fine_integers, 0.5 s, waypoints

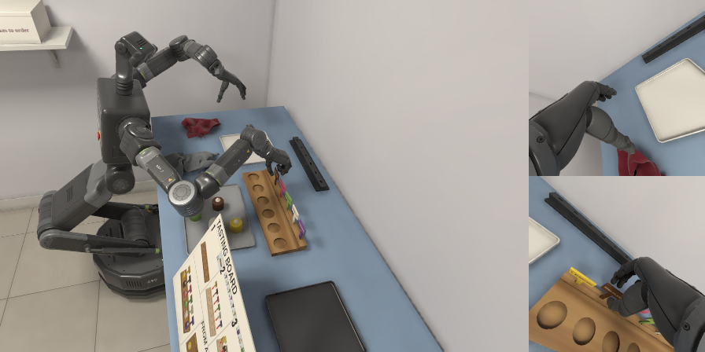R 549 -425 910, 5 0 -100, 100 -7 5, 26, tips 15 26 124, 24 67 125, 6 67 125, -10 40 65, -21 39 59. L 504 -9 1021, 0 0 -100, -100 0 0, 96, tips 15 12 123, 21 -106 124, 4 -106 125, -13 -107 122, -28 -104 102. Base. Camera 42 -1312 1770, 34 67 -66, 91 -40 7
54874,-42517,91041,22707,21241,518,2600,1504,2623,12419,2384,6706,12522,631,6740,12541,-963,4023,6461,-2139,3946,5926,50433,-904,102139,22223,-22200,-38,9600,1507,1198,12309,2108,-10567,12423,400,-10621,12529,-1253,-10688,12155,-2814,-10438,10221,0,0,0

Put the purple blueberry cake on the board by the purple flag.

54943,-42515,93830,22707,21239,520,2575,1511,2698,12420,2382,6714,12521,628,6749,12538,-970,4037,6534,-2119,3950,5952,50436,-904,102138,22224,-22199,-23,9600,1507,1198,12309,2108,-10567,12423,400,-10621,12529,-1253,-10688,12155,-2813,-10438,10221,14,1,2
